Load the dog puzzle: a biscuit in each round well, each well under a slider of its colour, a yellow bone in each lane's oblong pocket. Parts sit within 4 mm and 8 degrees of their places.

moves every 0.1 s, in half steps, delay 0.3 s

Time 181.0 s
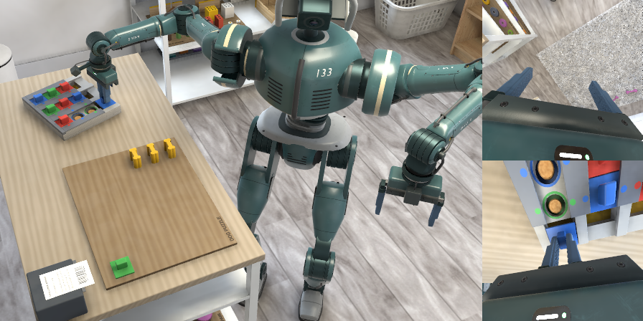C543 R388802644498600498429500571015e455744680 L598755482501600500596499473110e650692536

R452502452e441500461
R444502445e436496454
R446502447e440498452
R455502455
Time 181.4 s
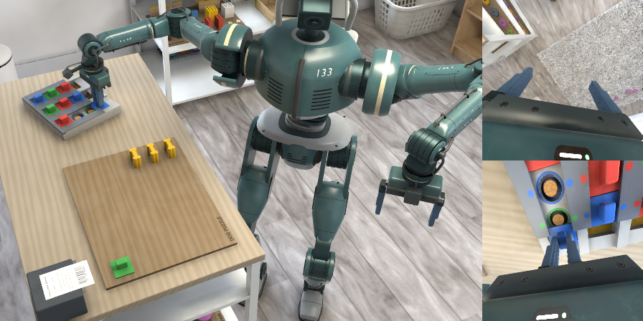C543 R382802638500600498429501570015e446744675 L599755482501600500596499473110e650692536

R468502467
R478502480
R490502490
hold
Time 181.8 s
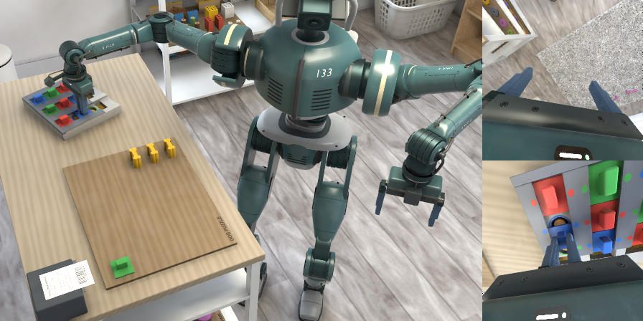C543 R371802628500600499429501570015e436743666 L599755482501600500596499473110e650692536

hold
R500502500500500500510
R500502500500500500507
hold
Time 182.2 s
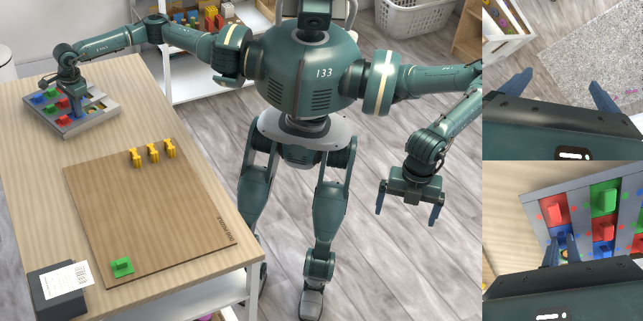C543 R369802626499600498429501571015e435743665 L599755482501600500596499473110e650692536

hold
R501496501
R500478500
R504460490
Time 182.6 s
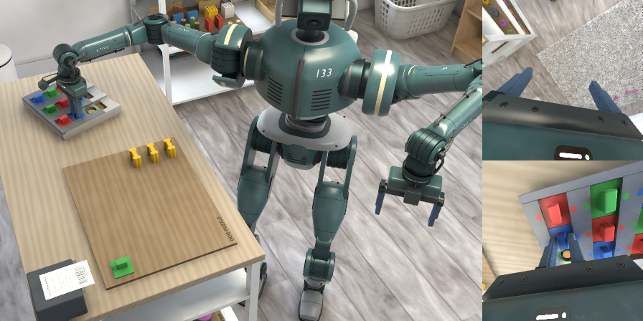C543 R369802626499600498429501570022e435743665 L598755482501600500596499473110e650692536

R518464454501502499500e494500492
R531478420501504499508
R538490398500506500500
R542498397500506500500
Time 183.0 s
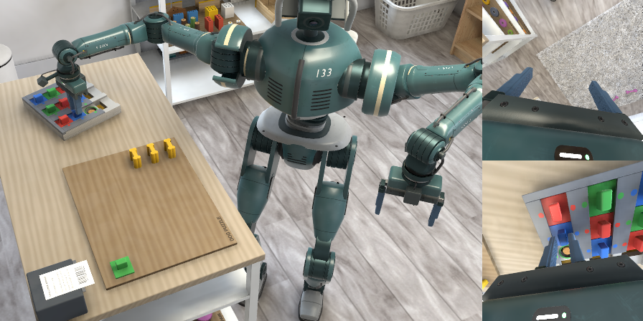C543 R370797624499600498429501571022e434742664 L598755482501600500596499473110e650692536

R545500394500506500500e472496466
R543502395500506500500e470494461
R540502395500506500500e467490453
R540500395499506499500e466484446
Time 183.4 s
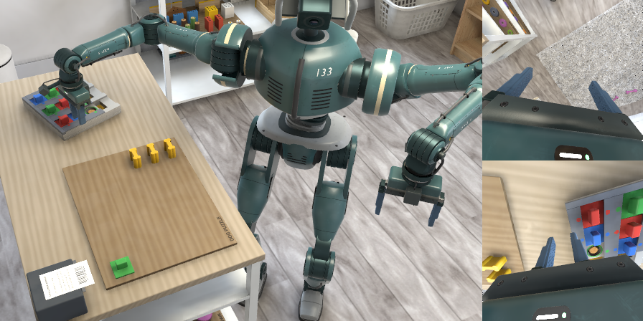C543 R379795603499600499432500574030e429741658 L599755482501600500596499473110e650692536

R542500394499506499500e465486437
R543502395500506500500
R543500395500506500500
R543500395499506499500
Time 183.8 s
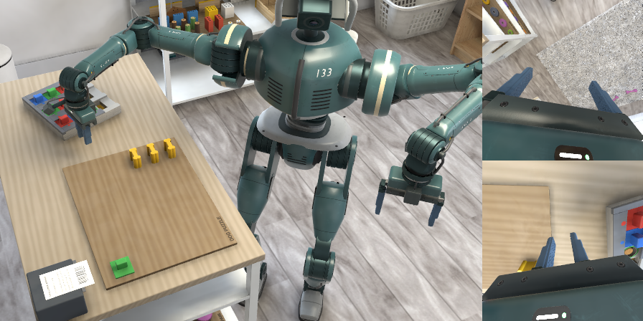C543 R388795580500600499436500577030e422738646 L598755482501600500596499473110e650692536

R543500395499506499500
R542500397500506500500
R540502395499506501500
R543500395499506501500
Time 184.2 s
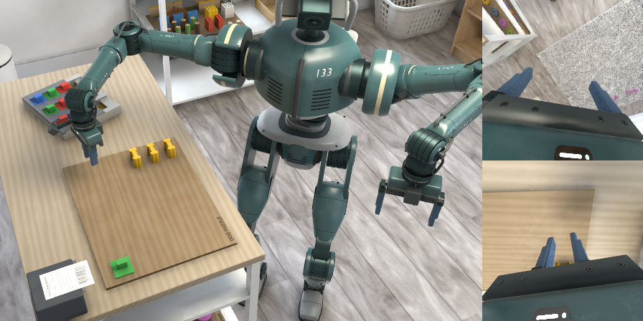C543 R398795558500600500439500580030e416733629 L598755482501600500596499473110e650692536

R543500395500506500500
R542500397499506499500
R542502394499506499500e516484398
R543500395500506500500
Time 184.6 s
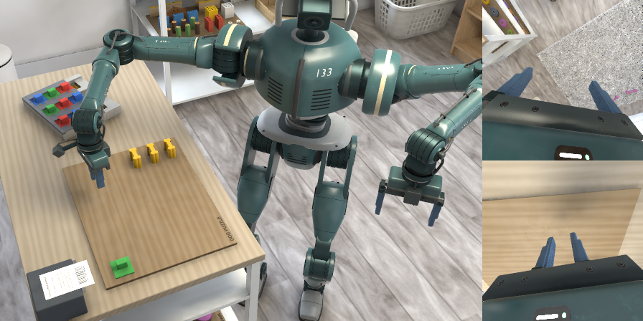C543 R407795536499600500443500582030e414729607 L598755482501600500596499473110e650692536

R543498395499506501500
R542500397499506501500
R542502397500506500500
R542502397499506499500
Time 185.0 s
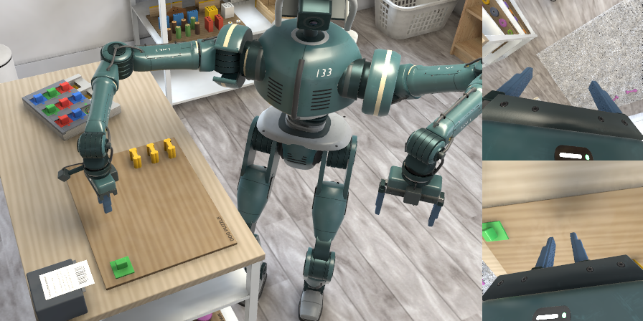C543 R416795513500600500447500585030e419727585 L598755482501600500596499473110e650692536

R541504404500506500500
R534506417499506501500
R525508438499506501500
R514510461
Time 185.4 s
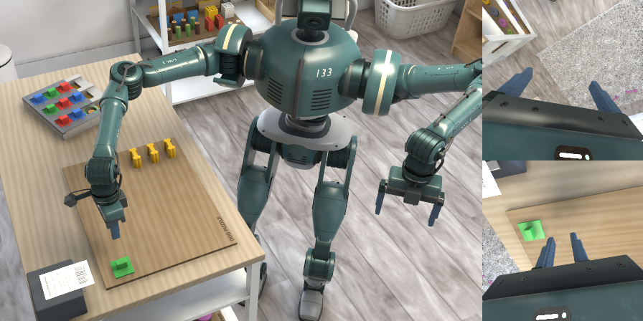C543 R427795489500600500452500588030e432730563 L598755482501600500596499473110e650692536

R506508481500502500500
hold
hold
R497498500
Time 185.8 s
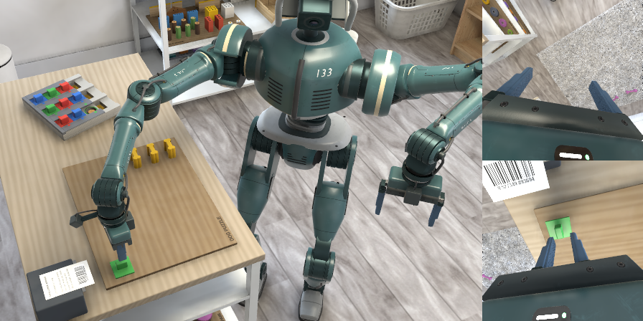C543 R431796480500600500454500589030e442733553 L598755482501600500596499473110e650692536

hold
hold
R499516499499502501500
R497532497497504500500
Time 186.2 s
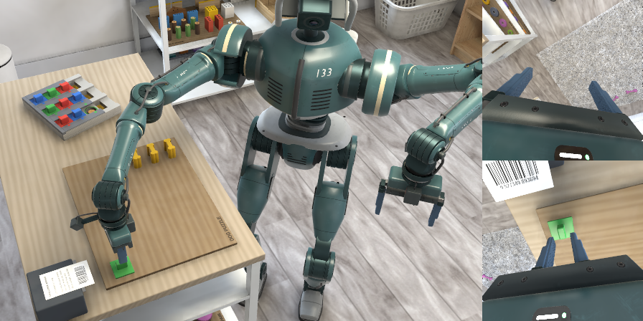C543 R431796479500600500454500589030e442733553 L598755482501600500596499473110e650692536

R499542499497502500500
R500538500499500501480
R500524500
R500510500500500500500
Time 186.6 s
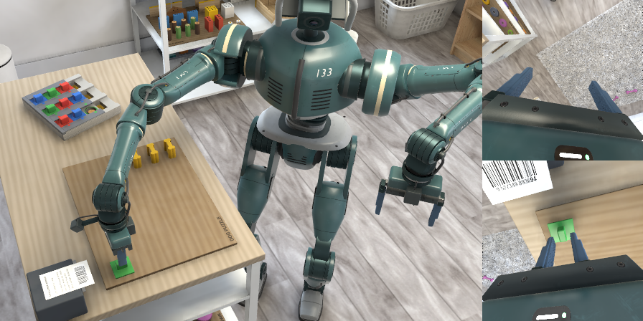C543 R430801479500600499456501590030e442735553 L598755482501600500596499473110e650692536

hold
hold
R500480500
R499456507500500500494
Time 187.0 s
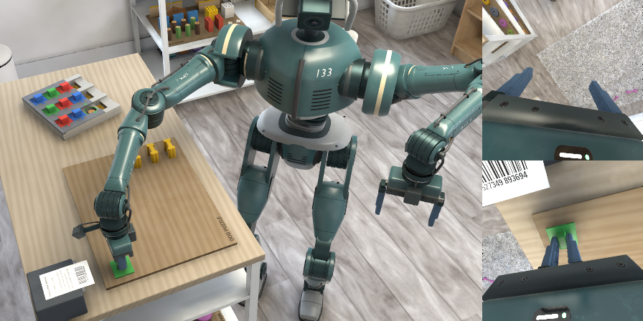C543 R430805479499600499456501590015e442737553 L599755482501600500596499473110e650692536

R491440533500498500500
R485440563500496500500
R477456586501494499500
R475476600503494500500e434468594
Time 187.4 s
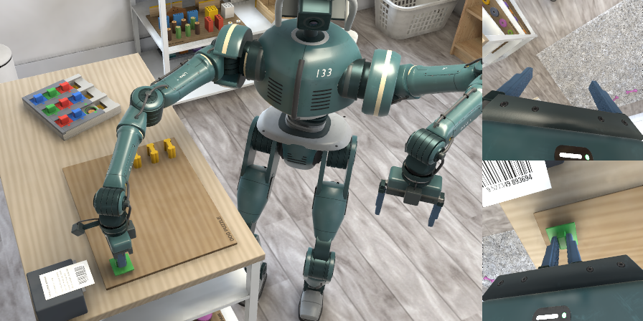C543 R430799480499600499456501590015e438732557 L599755481501600500596499473110e650692536

R474492607503494500500
R475498608503494500500
R474500610503496500500
R472500608503496500500
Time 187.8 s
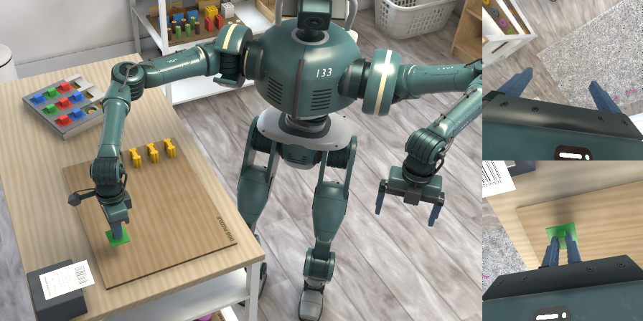C543 R425791499499600499452500588015e423725577 L598755482501600500596499473110e650692536

R474500607503494500500
R475500608503494500500
R474500610503494500500
R474498607503494500500
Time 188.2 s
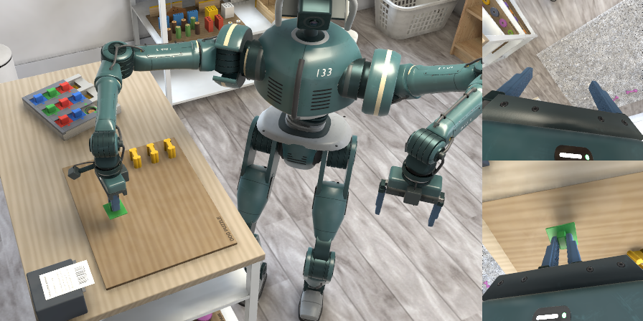C543 R420791522498600500449499586015e415727599 L598755482501600500596499473110e650692536

R474500607503494500500
R474500607501494501500
R474500607503496503500
R475498606504496501500e532536598
